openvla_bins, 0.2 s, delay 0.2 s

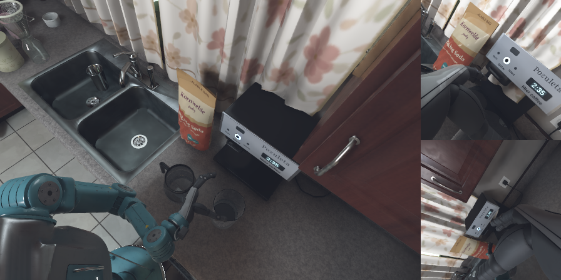R 21 302 325, -41 -80 43, 79 -9 61, 96, tips 15 -12 123, 21 106 124, 4 106 125. L 30 174 698, 95 -4 32, 21 82 -53, 96, tips 15 25 116, 21 -119 116, 4 -120 118. Camera 1842, 7 -50 -86

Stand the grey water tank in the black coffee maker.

128 128 128 128 128 128 255 128 128 128 128 128 128 128 128 128 121 149 146 131 113 123 255 128 128 128 128 128 128 128 128 128
